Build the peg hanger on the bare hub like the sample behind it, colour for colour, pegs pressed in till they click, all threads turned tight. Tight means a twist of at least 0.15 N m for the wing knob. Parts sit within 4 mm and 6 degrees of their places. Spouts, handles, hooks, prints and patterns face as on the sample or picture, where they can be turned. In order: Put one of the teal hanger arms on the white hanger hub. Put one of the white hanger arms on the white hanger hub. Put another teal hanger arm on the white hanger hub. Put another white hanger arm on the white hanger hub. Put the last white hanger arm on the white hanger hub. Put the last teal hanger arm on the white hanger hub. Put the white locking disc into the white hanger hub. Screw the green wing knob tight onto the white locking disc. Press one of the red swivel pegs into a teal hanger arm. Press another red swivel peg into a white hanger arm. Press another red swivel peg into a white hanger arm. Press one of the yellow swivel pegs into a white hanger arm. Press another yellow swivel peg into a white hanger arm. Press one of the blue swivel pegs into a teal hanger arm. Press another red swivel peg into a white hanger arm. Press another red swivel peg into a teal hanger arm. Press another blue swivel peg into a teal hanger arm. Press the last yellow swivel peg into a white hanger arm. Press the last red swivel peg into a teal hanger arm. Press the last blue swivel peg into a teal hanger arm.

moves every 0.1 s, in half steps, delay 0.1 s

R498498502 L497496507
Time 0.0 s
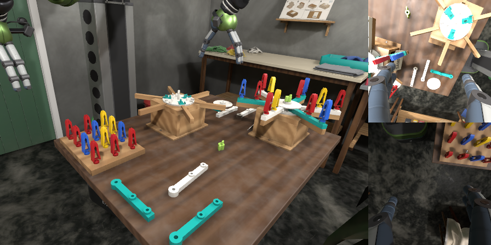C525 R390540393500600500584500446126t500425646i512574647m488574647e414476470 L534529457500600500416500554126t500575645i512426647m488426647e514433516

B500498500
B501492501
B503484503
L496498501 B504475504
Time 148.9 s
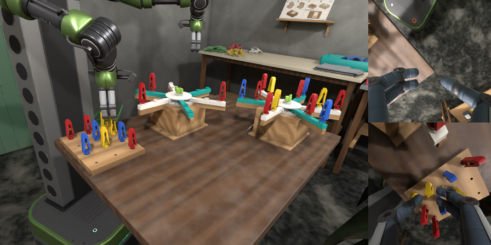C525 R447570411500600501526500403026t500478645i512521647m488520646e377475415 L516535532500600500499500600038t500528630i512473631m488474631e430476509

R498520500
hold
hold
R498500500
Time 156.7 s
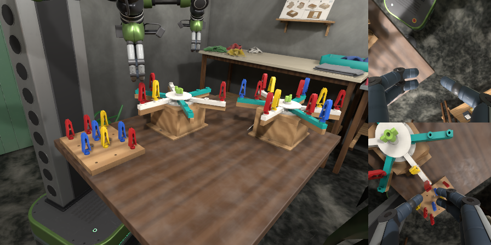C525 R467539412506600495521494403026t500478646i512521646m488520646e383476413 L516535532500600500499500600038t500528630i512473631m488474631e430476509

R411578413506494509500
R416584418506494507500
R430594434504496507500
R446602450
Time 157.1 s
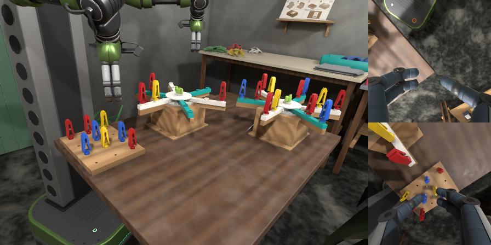C525 R454550398503600499525498403026t500478646i512521646m488521646e380476416 L516535532500600500499500600038t500528630i512473631m488474631e430476509

R467600470501498504500
R482590485
R492574493
R496560499
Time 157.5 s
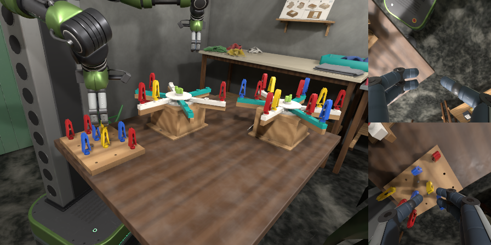C525 R447566392500600501526500403026t500478646i512521646m488521646e384476415 L516535532500600500499500600038t500528630i512473631m488474631e430476509

R498538500
hold
R498508500
hold
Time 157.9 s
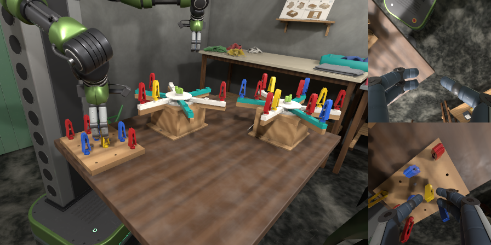C525 R447573392500600500526500403026t500478646i512521646m488521646e387476413 L516535532500600500499500600038t500528630i512473631m488474631e430476509

hold
hold
Rt500505500i500497500m500497500
R498500500i500496500m500496500
Rt500505500i500496500m500496500
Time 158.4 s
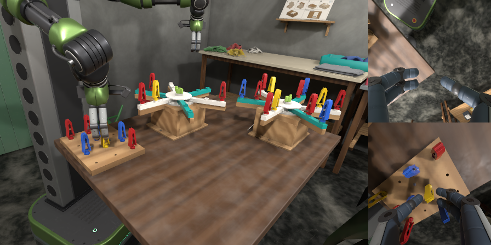C525 R447574391500600500526500403025t500479646i512520646m488520646e387476413 L516535532500600500499500600038t500528630i512473631m488474631e430476509

Rt500505500i500496500m500496500
Rt500505500i500496500m500496500
Rt500505500i500496500m500496500
Rt500505500i500496500m500496500
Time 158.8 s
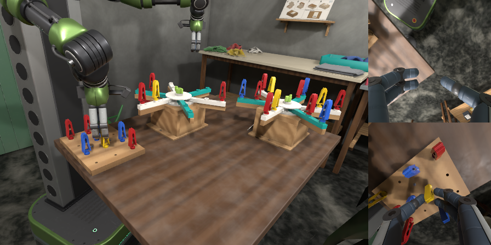C525 R447574391500600500526500403013t500486646i512516646m488515646e387476413 L516535532500600500499500600038t500528630i512473631m488474631e430476509

R498498500t500506500i500496500m500496500
R498484500t500500499i500501500m500496500
R498464502t500499499m500496500
R502430502m500496500
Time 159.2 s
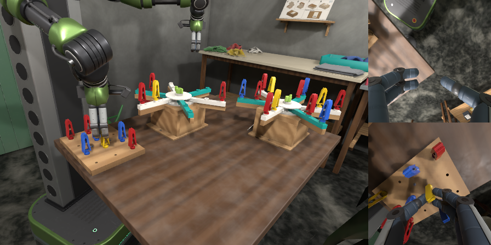C525 R447573391500600500526500403007t500489646i512514647m488511646e387476413 L516535532500600500499500600038t500528630i512473631m488474631e430476509

R505400505500504500500i500499500m500496500
R519378512500510498500m500495500
R534370523500516498500t500503499i500497499m500498499
R557376537498526498500t500508497i500493498m500496498
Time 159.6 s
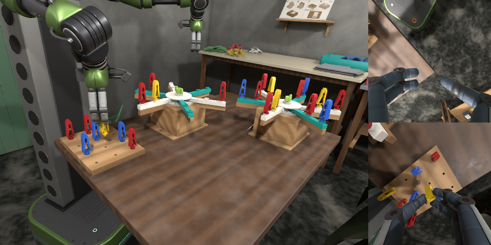C525 R448561392500600500524500403006t500488645i512515647m488506647e382476416 L516535532500600500499500600038t500528630i512473631m488474631e430476509

R578386546498534498500t500511496i500491497m500494497
R596406556498542498500
R608422564498546498500i500490496
R616440569498550498500i500489496
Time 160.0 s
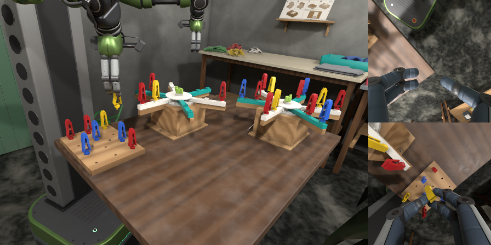C525 R459543398501600498509498400000t500492644i512515647m488502644e381476415 L515535532500600500499500600038t500528630i512473631m488474631e430476509

R618454572499552496500
R618466572499552496500
R619472574497552497500
R620478572497552497500
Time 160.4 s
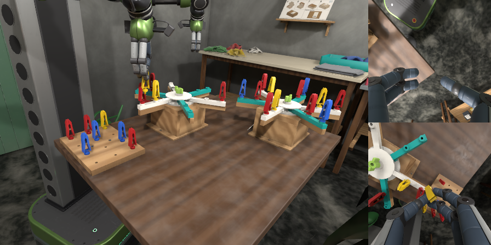C525 R477535408501600496482496402000t500492644i512514647m488502644e389476412 L516535532500600500499500600038t500528630i512473631m488474631e430476509

R620480572497554497500
R620482572497554497500
R620484572498554498500
R622492571496552499500
